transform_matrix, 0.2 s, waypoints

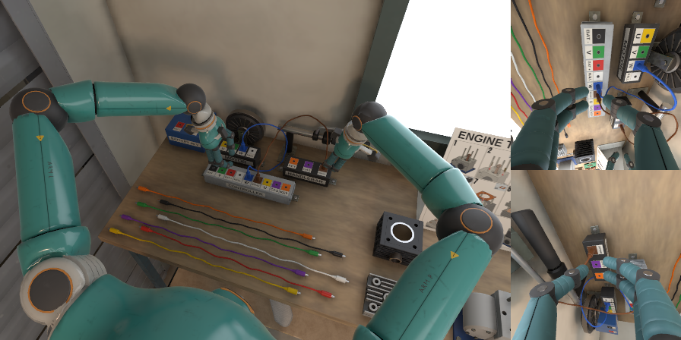R 652 -124 950, 24 23 -94, -97 15 -21, 20, tips 0 -19 145, 12 18 147, -12 18 146. L 558 161 950, 16 -26 -95, 98 -3 17, 20, tips 0 19 146, 12 -18 147, -12 -18 147. Base. Camera 5 -138 1685, 57 22 -79, 34 -94 -2
right matrix: -0.092 -0.965 0.244 0.652 -0.962 0.149 0.227 -0.124 -0.256 -0.214 -0.943 0.950; gripper: 0.020; thumb: 0.000 -0.019 0.145; index: 0.012 0.018 0.147; middle: -0.012 0.018 0.146
left matrix: 0.074 0.985 0.157 0.558 0.966 -0.032 -0.255 0.161 -0.246 0.170 -0.954 0.950; gripper: 0.020; thumb: 0.000 0.019 0.146; index: 0.012 -0.018 0.147; middle: -0.012 -0.018 0.147
base: 0.000 0.000 0.000

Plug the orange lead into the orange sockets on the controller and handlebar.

right matrix: -0.051 -0.982 0.180 0.630 -0.993 0.070 0.096 -0.126 -0.107 -0.174 -0.979 0.962; thumb: 0.000 -0.018 0.145
left matrix: 0.100 0.989 0.109 0.547 0.989 -0.087 -0.117 0.192 -0.106 0.120 -0.987 0.961
base: -0.001 0.000 0.000
